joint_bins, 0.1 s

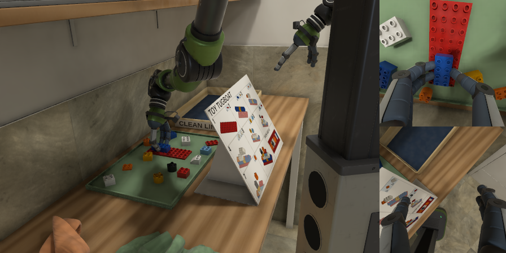R joints -2 5 118 45 -104 87, 534 -118 301, 42 10 -90, 26 -97 1, 126, tips 0 -75 146, 12 74 147, -12 74 147. L joints 16 24 52 -25 -101 -45, 523 385 36, 7 -4 -100, -86 50 -8, 25, tips 0 21 144, 12 -21 146, -12 -21 146. Torso joints 832. Base. Camera -561 385 544, 92 -9 -38, -12 -99 -4

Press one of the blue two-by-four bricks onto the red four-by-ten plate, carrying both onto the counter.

128 129 127 128 128 128 255 128 128 128 128 128 128 128 128 128 128 130 124 128 130 129 21 128 128 128 128 127 129 128 128 129 128 128 128 128
